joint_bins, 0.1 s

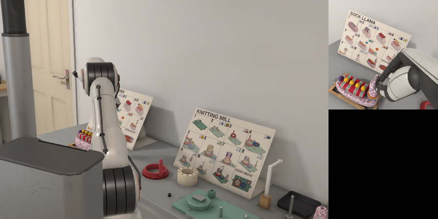R joints -39 44 61 -44 51 65, 749 486 1029, 9 31 -95, 95 -30 0, 1, tips 22 50 177, 24 82 178, 10 64 89, -14 61 80, -31 59 73. Torso joints 520. Base. Camera -608 -402 1552, 89 36 -29, 39 -92 3

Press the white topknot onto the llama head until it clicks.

128 128 128 128 128 128 0 128 126 129 128 130 129 128 128 128 128 128 128 127 128 127 128 128 128 128
